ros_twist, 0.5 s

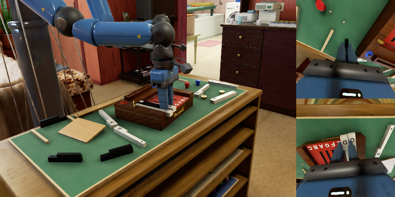R 668 -56 80, 4 0 -100, 1 -100 0, 20. L 511 174 78, 1 0 -100, 24 -97 0, 9. Base. Camera 1075 -720 423, -54 75 -38, 82 57 -5

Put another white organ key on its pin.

right_twist: {linear: {x: 0.001, y: 0.001, z: -0.001}, angular: {x: 0.00, y: 0.00, z: 0.00}}
right_gripper: {position: 0.035}
left_twist: {linear: {x: 0.000, y: 0.000, z: 0.000}, angular: {x: 0.00, y: 0.00, z: 0.00}}
left_gripper: {position: 0.000}
cmd_vel: {linear: {x: 0.000, y: 0.000}, angular: {z: 0.000}}
